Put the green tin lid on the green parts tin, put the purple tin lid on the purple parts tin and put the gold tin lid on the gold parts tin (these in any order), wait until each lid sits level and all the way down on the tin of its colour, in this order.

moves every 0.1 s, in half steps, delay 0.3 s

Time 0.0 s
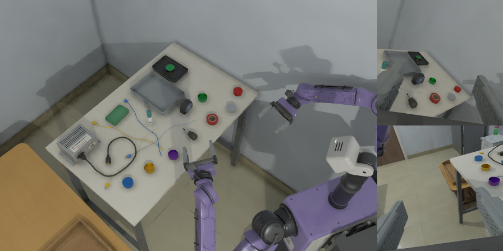C556 R581851488423529444441497580094e686800474 L505823446489507599596475512094e519872326

hold
B501500503
B502500511
B505500524
R498500500 L498500500 B508500537
R496500499 L496500497 B511500548
B513501558
B514501567
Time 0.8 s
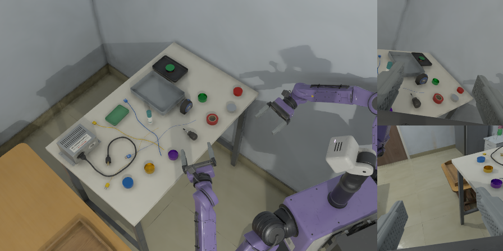C556 R575851487426529440436497577094e680800479 L501823440484507598595475518094e521872322

R498500498 L498500498 B516501575
B517501579
R498500498 B519501584
B519502586
L500500498 B519502587
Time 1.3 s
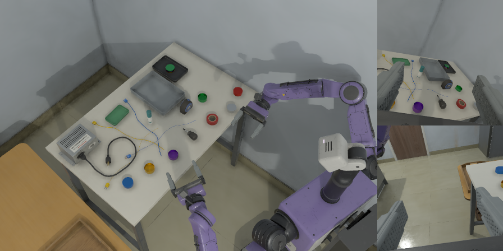C556 R547851477442529424420497560094e651800494 L486823414461507592588475539094e533872304

B518502584
B517501579
B516501574
L502500502 B515501567
B513501559
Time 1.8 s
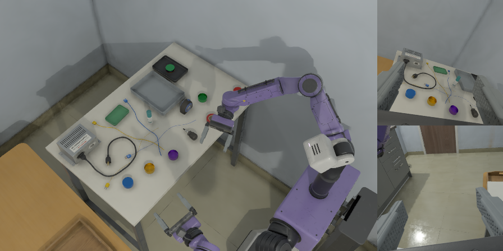C556 R516851456466529411406497534094e611800502 L476823378436507577573475563094e554872287

B511501549
B508501538
R504498503 L502498502 B506500526
B503500513
L501498504 B505500504
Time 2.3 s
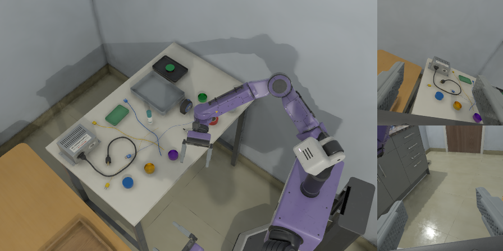C556 R500851437484529406401497516094e584800501 L476823354423507563560475576094e570872279

R501500504 B514500499
L499500504 B528500499
B542500499
B553500499
B561500498
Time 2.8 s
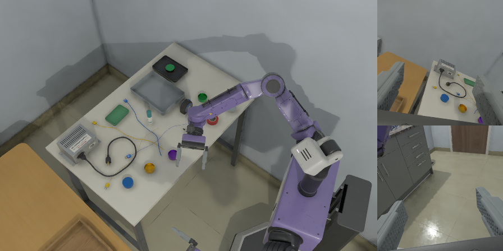C556 R495850437486529405401496513094e576800503 L473822353421506561558475578094e567872280

B566500499
B569500499
B569500499
B565500499
B558500500
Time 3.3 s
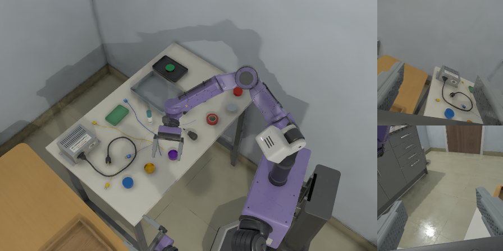C556 R467851449486529405401497514094e549800515 L444823366421507561558475577094e539872292

B548500500
B536500500
B522500500
hold
hold
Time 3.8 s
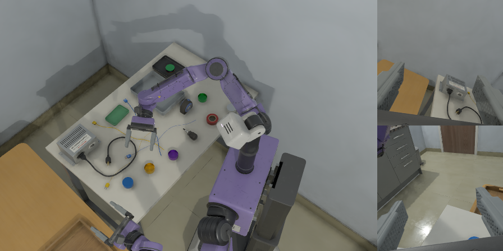C556 R441851461486529405401497514094e525800526 L418823377421507561558475577094e514872303

hold
hold
hold
hold
hold
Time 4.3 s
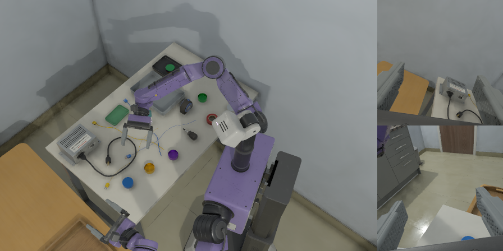C556 R440851461486529405401497514094e523800527 L417823377421507561558475577094e512872304

hold
hold
R493498503500502502500
R482494509497508504500
R467488517495518505500
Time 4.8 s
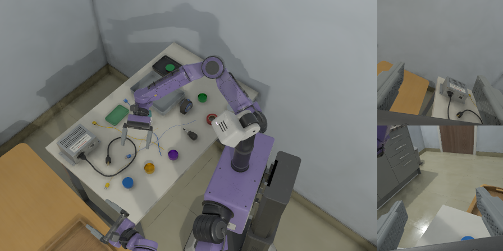C556 R440851461486529405401497514094e523800527 L417823377421507561558475577094e512872304

R449480529493528509500e511512520
R431472544490540511500e516518529
R413466566490550513500e521524536
R401462590488560514500e524528540
R393462619488570514500e530534545
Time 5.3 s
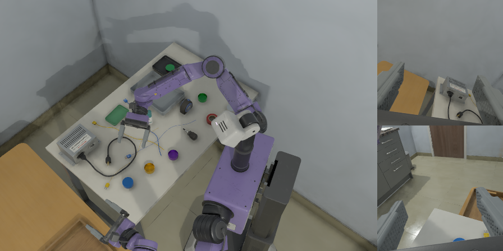C556 R433848464473525407404494526094e524801529 L417823377421507561558475577094e512872304

R390462651490580513500e535536548
R395468684491588509500e541542551
R406474716491596505500e547544552
R426488746492602499500e551546550
R452502772491604491500e557550549
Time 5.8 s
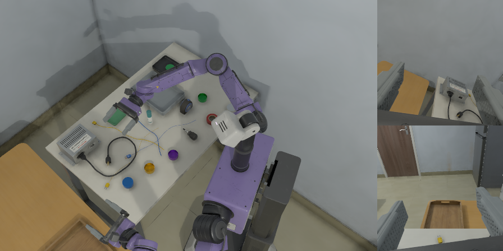C556 R413841487433515427426489566094e529807537 L417823377421507561558475577094e512872304

R486522789493606483500e561552548
R523540799491606476500e564556546
R562556799489604468500e571552541
R598572788486600461500e569554537
R629584769483594455500e570552531
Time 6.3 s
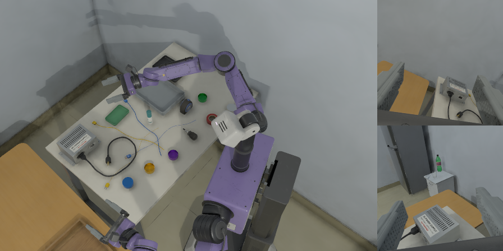C556 R403842538403518485484496599094e539816546 L417823377421507561558475577094e512872303

R654596740479588452500e571548525
R673598708475580452500e568544520
R682596673471574451500e562538516
R685590641469566453500e559534511
R677582610468558457500e556526506
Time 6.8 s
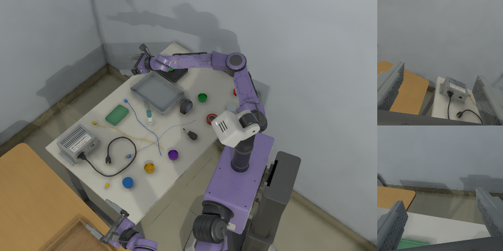C556 R426858589420545538544503590094e553826552 L417823377421507561558475577094e512872303

R666572582469548463500e550524506
R645562558473540467500e544522503
R624550539476532474500
R597538525479526479500
R568526516484518485500
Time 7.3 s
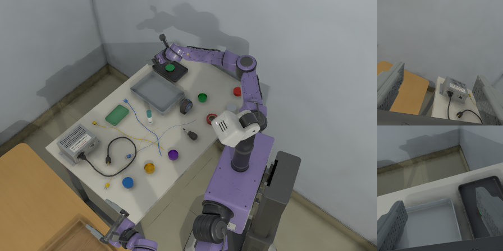C556 R459873611453572551575502566094e564832554 L417823377421507561558475577094e512872304

R541516508489512490500
hold
hold
hold
hold
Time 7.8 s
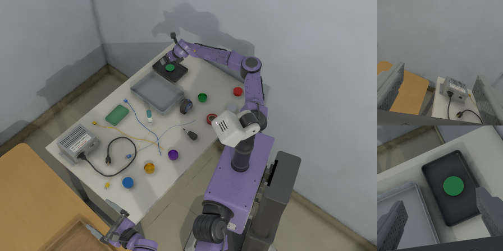C556 R473879615467581548583500556094e568833554 L417823377421507561558475577094e512872304

R495516507500500500494
R490536515500500500483
R484564526
R479580533
R478582535
R479576531
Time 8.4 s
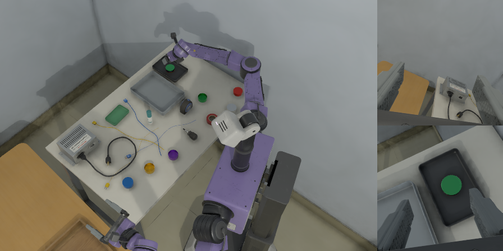C556 R472882616468582548583500556077e565834554 L417823377421507561558475577094e512872304

R484560524
R487544518
R492526511
hold
hold
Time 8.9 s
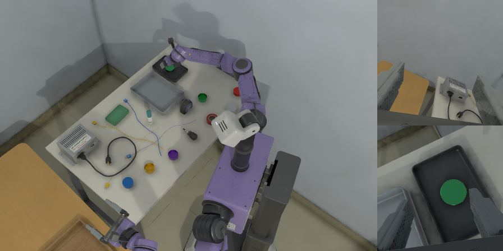C556 R468896622468582547583500556077e557837554 L417823377421507561558475577094e512872304

hold
hold
R502512510500498500494
R505526523500498500486
R506542537
R508552544
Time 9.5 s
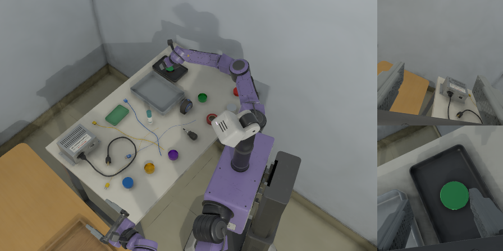C556 R468899623468582548583500556077e556838554 L417823377421507561558475577094e512872304

R506552539
R504548529
R500536516
R498524510
R499512504
